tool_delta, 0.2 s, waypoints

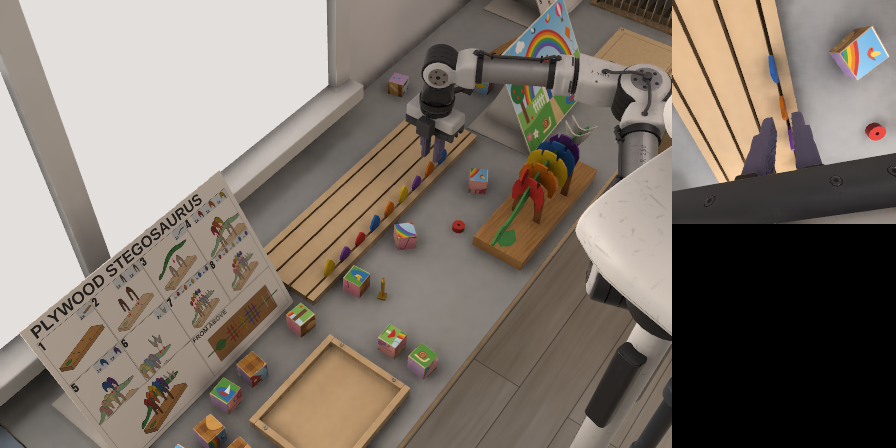R 190 1154 1202, 0 100 0, 78 0 -62, 18. Base. Camera 1232, -1 75 66, 100 1 0

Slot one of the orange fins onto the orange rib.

R500500519 B500500500
